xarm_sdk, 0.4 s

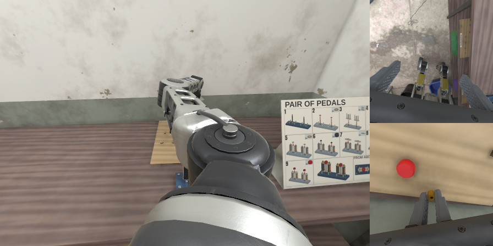R 232 -794 53, 15 -16 -97, 74 68 0, 14. L 452 108 357, 0 0 -100, 0 -100 0, 110. Base. Head -74 32. Camera 64 -87 458, 23 -82 -52, -96 -27 0
right.set_servo_cartesian([231.5, -793.8, 52.9, 179.9, 12.9, 132.7])
right.set_gripper_position(106)
left.set_servo_cartesian([452.0, 108.3, 357.1, 180.0, 0.0, 0.1])
left.set_gripper_position(850)
base.move(0.0, 0.0, 0.0)
head.move(-74.4, 31.5)

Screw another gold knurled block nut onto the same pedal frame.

right.set_servo_cartesian([205.8, -750.3, 83.4, 179.9, 12.4, 160.5])
right.set_gripper_position(59)
left.set_servo_cartesian([451.9, 108.7, 357.1, 180.0, 0.0, 0.1])
base.move(0.0, 0.1, 0.0)
head.move(-74.3, 31.5)
